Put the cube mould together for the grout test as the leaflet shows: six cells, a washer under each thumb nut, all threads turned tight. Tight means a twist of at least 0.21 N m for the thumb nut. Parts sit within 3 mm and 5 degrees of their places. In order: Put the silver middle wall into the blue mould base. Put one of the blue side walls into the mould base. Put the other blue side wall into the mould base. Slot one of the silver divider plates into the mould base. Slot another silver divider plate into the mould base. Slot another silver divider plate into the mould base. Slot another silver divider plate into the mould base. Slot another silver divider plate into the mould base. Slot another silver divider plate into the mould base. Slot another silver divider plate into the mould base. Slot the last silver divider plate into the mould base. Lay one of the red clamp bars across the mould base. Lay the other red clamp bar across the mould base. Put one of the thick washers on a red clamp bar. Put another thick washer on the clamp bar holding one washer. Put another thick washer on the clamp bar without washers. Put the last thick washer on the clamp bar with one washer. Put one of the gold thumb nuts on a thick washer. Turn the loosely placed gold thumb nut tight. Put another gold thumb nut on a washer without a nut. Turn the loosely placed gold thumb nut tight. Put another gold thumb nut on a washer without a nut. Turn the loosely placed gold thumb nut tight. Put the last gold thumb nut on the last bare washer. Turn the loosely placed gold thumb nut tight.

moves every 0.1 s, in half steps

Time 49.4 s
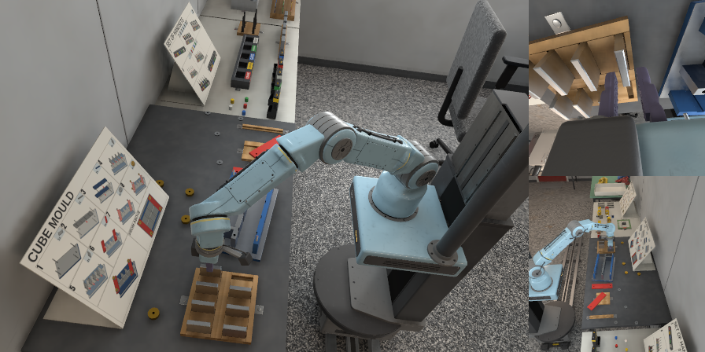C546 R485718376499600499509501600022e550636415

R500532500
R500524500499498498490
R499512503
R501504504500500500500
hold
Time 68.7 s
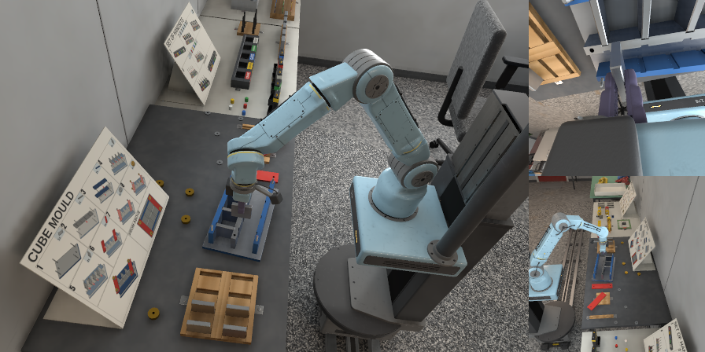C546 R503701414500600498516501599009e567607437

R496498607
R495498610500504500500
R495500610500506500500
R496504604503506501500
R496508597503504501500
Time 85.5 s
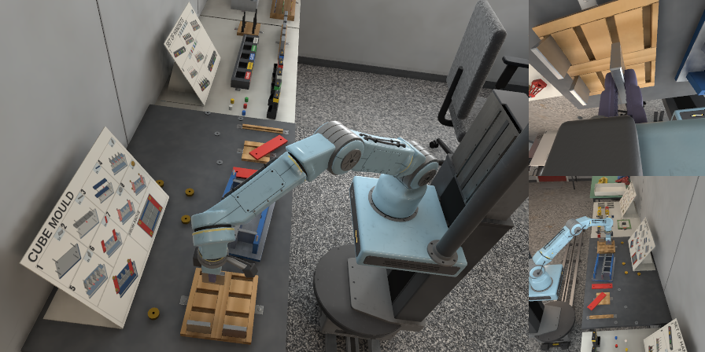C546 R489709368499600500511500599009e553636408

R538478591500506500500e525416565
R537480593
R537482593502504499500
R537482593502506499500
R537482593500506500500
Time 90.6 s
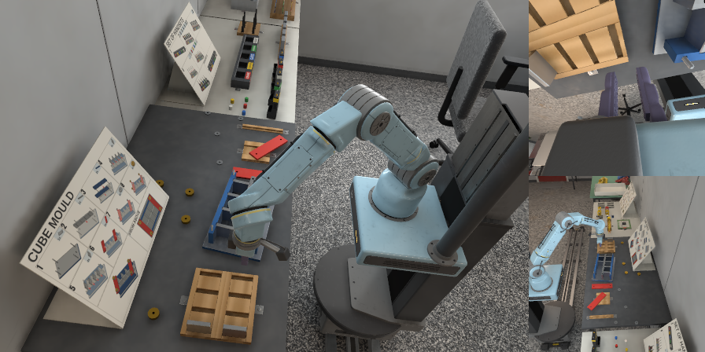C546 R507707373500600501514499599022e565617416

R489502396500496500500
R490502397498494501500
R489502396498494501500
R489504396500494500500
R490512407
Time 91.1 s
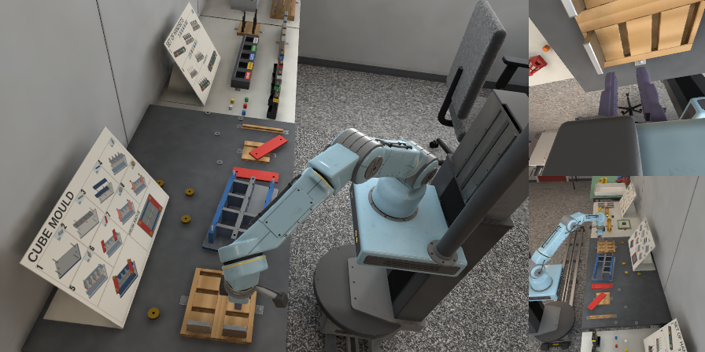C546 R504708345500600501509499600022e562633398

R493520430498498501500
R495528460
R498532482
R498522494
hold
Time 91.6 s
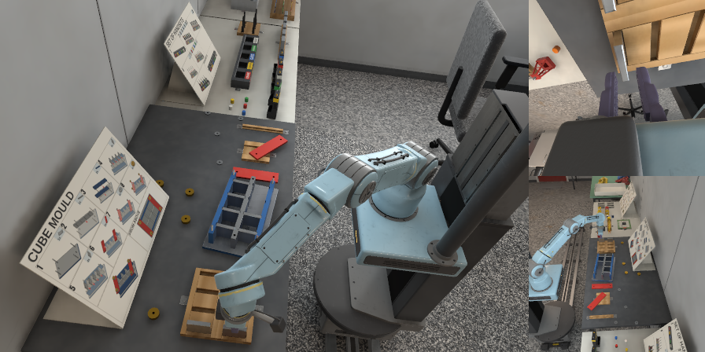C546 R503714337499600500509500600022e560645391

hold
hold
R498508501
R498520501
R498530501
R500534500
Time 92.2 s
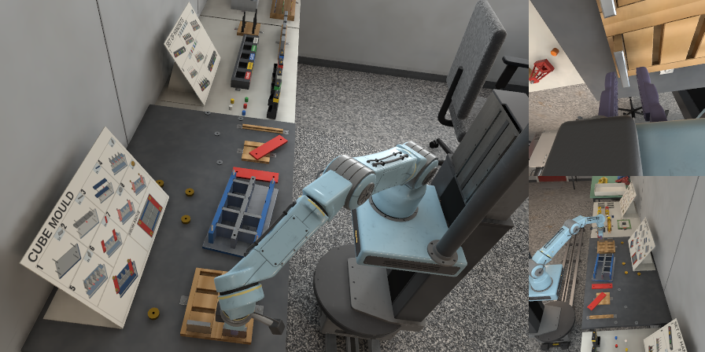C546 R502718337499600500509500600022e560646391

R500530500
R501526502500500500490
R499514503
R499504503
R499500503
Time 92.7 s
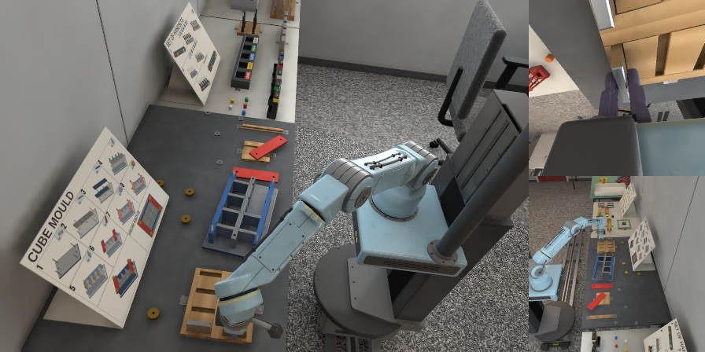C546 R502723337499600500509500600012e559648390

hold
hold
R500500500500500500488
hold
hold
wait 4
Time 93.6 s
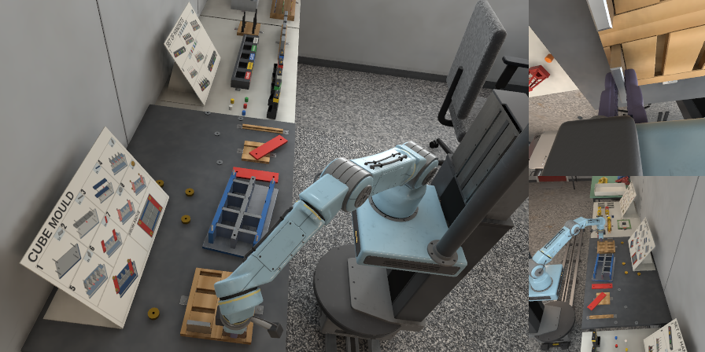C546 R502723337499600500509500600010e559648391

hold
hold
hold
R501478502
R501456504
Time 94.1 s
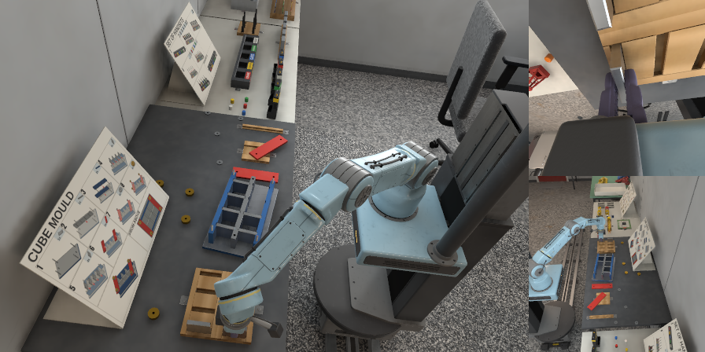C546 R503722338500600500509500600009e559647391

R501428519
R502414535
R506410554
R509424569500502500500e515420558
R508446586
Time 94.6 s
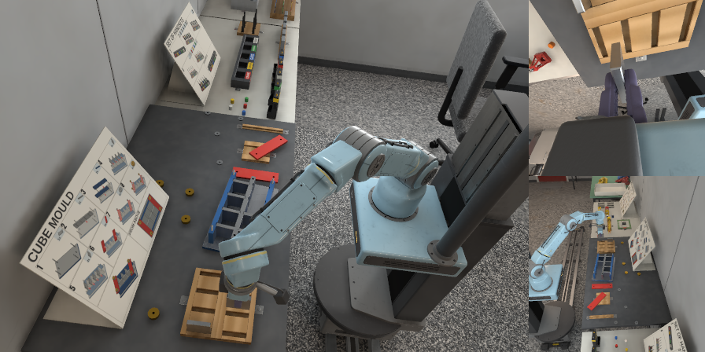C546 R504701349499600500510500600009e563630401

R509468598502504499500
R511484601502504499500
R512494606500504500500
R512498606500504500500
R511498604502504499500
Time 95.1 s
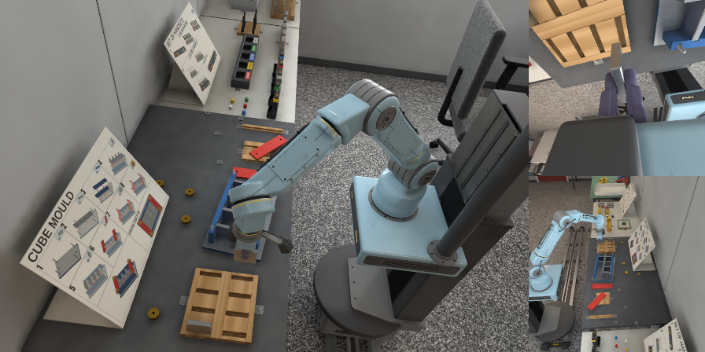C546 R507697377499600500513500599009e568613419

R511498604502504499500
R512498606500504500500
R511498604500504500500
R511498604500504500500
R512498606500506500500
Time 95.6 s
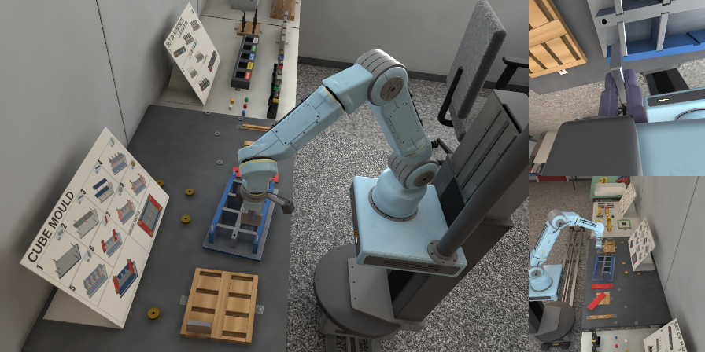C546 R510697406499600500517500599009e573604434

R512500606
R512508603502504499500
R513520597502504499500
R512534571
R509542545
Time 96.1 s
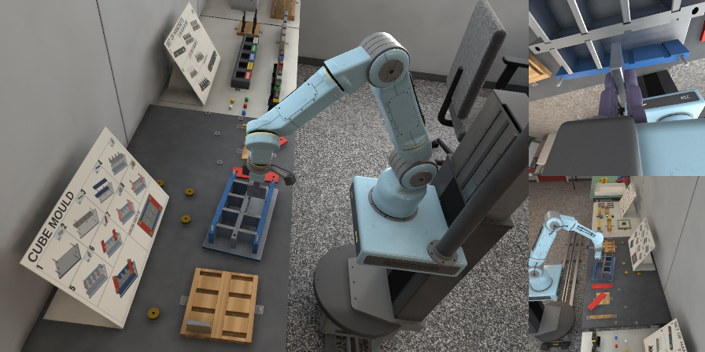C546 R514702431500600500520500598009e576600445

R506534520500500500500
R503518508
R500506500
R501504497
hold
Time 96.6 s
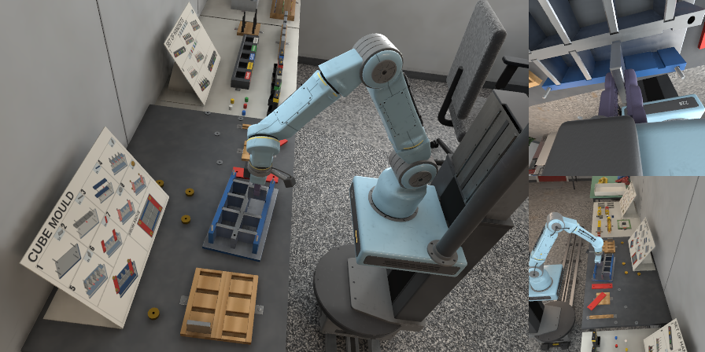C546 R515707434500600500520500598009e573602446

hold
hold
R501500502501502502500
R501502502
R502502499
R500504500
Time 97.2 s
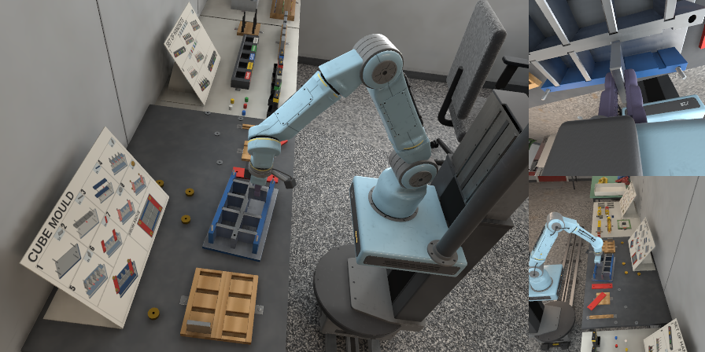C546 R515708434499600501521500598009e573602445

R500506500
R500506500
R500508500
R500508500
hold
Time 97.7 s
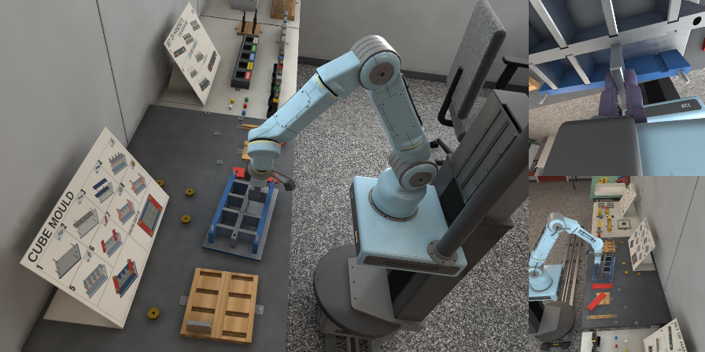C546 R515710434499600500521500598009e572603445

hold
hold
R500516500
R500534500
R500542500
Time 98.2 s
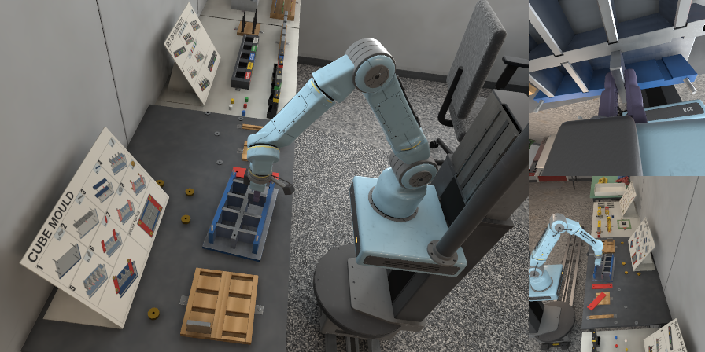C546 R515715434499600500521500598009e570604445

R501540502
R501532502
R501520502500500500513
R500508500
hold
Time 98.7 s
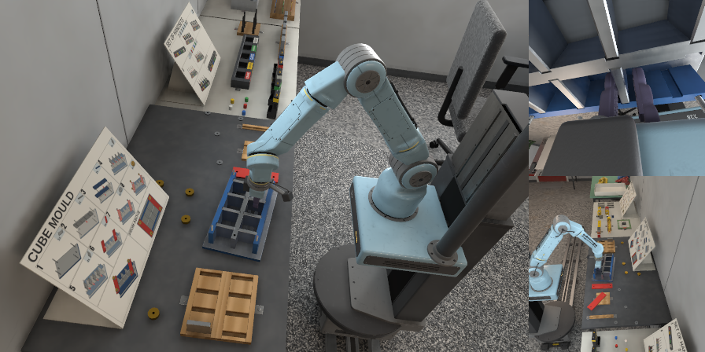C546 R515721434499600500521500598022e566608444

hold
hold
R501500502
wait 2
R500478500
R498456494
R494442477
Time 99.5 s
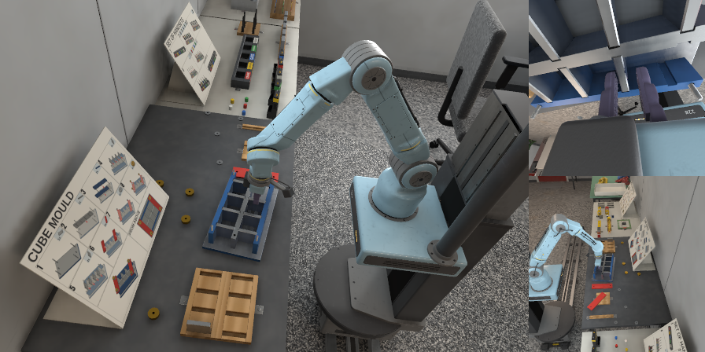C546 R515715433499600500521500598022e568606444

R487444456499500503500
R476458429499498503500
R468476408499496503500
R465492396501496504500
R465498393501496504500
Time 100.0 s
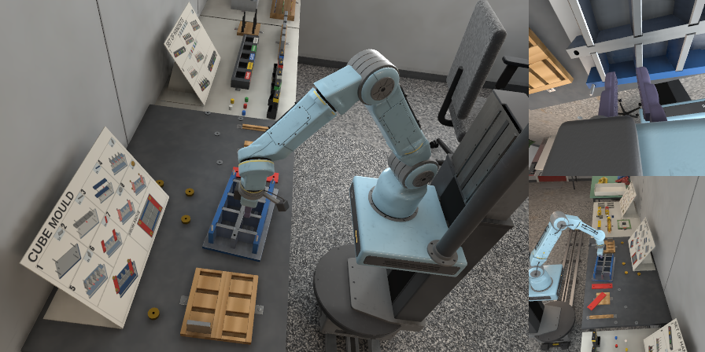C546 R507707411495600500519500598022e570606435

R465500396501496504500
R464502394501496504500
R465500393501494504500
R465500396501496504500
R464502398501496504500
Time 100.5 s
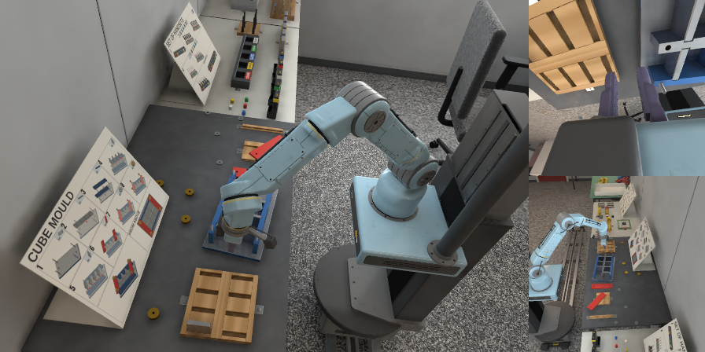C546 R497707382492600501515500599022e564617418

R465502396499496506500
R465500396499496506500
R467500394501494504500
R468502403501494504500
R470504414501496504500
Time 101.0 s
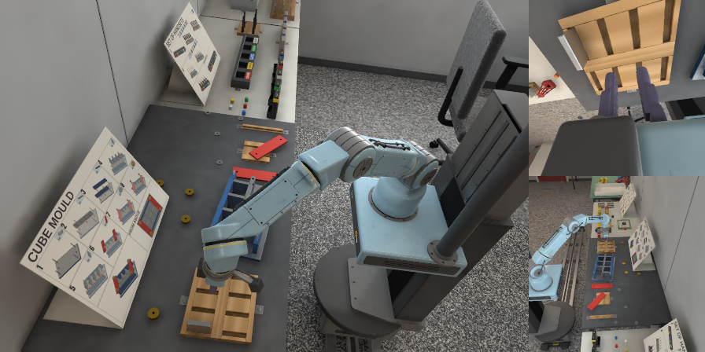C546 R488707354488599501510500599022e558635401

R475504428
R480510443499498503500
R484512455
R486512459499498503500
R490520468
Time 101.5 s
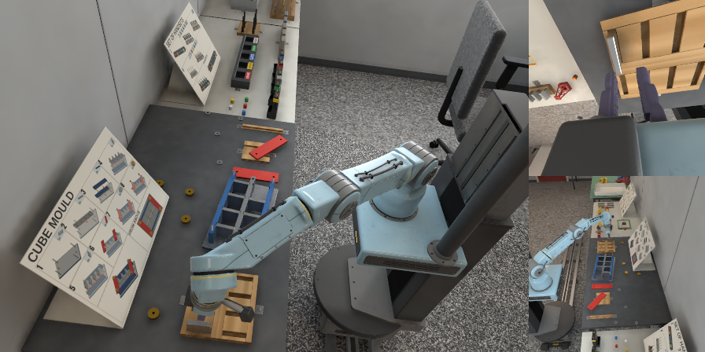C546 R483709340486599502509500600022e554658391

R493532483
R495526493
hold
R500500500
hold
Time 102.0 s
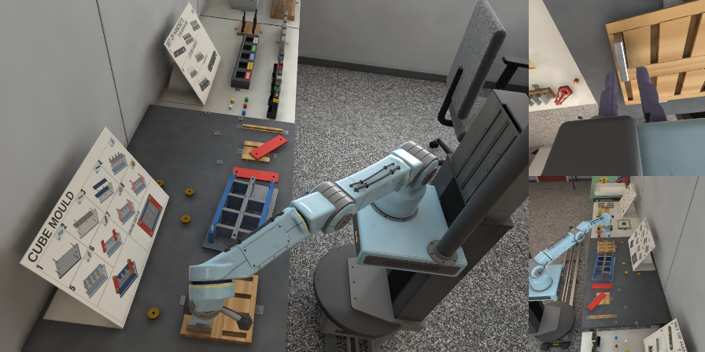C546 R482714339486599501509500600022e553666389

hold
R498508501
R496518501
R496528501
R496532501
R496532501
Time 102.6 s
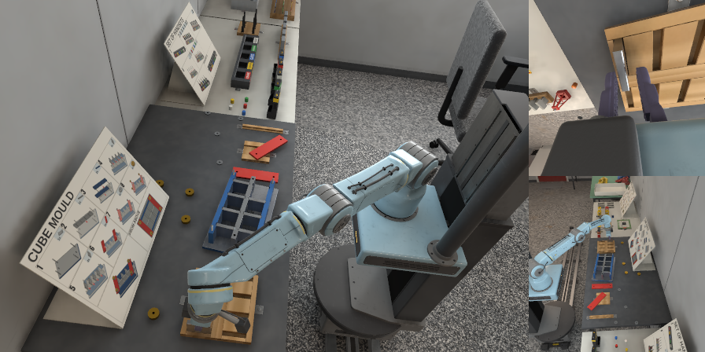C546 R481719339486599501509500600022e553669389

R496530501501500502490
R497518502
R499504503
hold
hold
